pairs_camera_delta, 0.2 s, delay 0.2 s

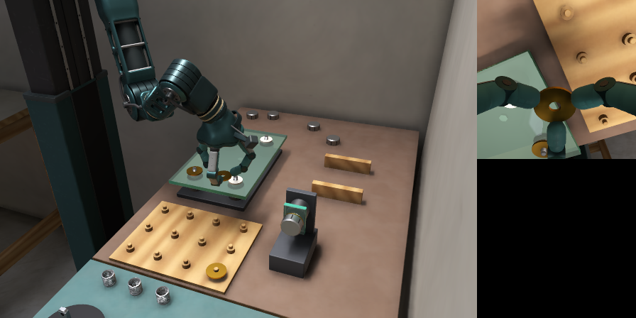R -35 41 948, 3 87 50, -97 15 -21, 33, tips 0 -26 136, 21 12 136, -21 12 136. Base. Camera 619, -3 -86 -51

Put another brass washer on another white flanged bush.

position x=+21 y=-37 z=+38 rotation rx=+0.1 ry=-3.5 rz=-2.3 grip=-15 thumb thumb_x=+0 thumb_y=+4 thumb_z=-2 index index_x=-6 index_y=-3 index_z=-3 middle middle_x=+7 middle_y=-4 middle_z=-4
